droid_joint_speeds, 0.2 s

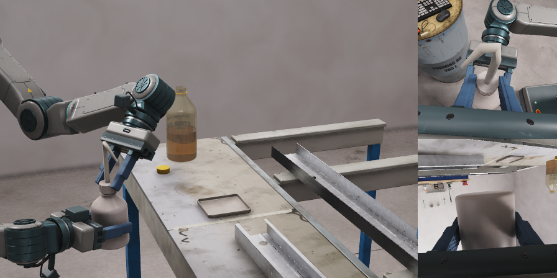R joints 34 -1 65 77 -75 -77, 741 -35 1119, 28 94 -17, -96 29 0, 71. L joints 58 -12 54 40 -107 104, 739 -40 1211, -12 -69 -71, -99 17 0, 32. Torso joints 943. Camera 1484 -1106 1771, -41 84 -34, 90 44 0

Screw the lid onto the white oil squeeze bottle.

[0.00, -0.01, 0.00, -0.01, 0.00, 0.00, 0.00, 0.00, 0.00, -0.01, 0.00, 0.00, 0.00, 0.79, 0.000]
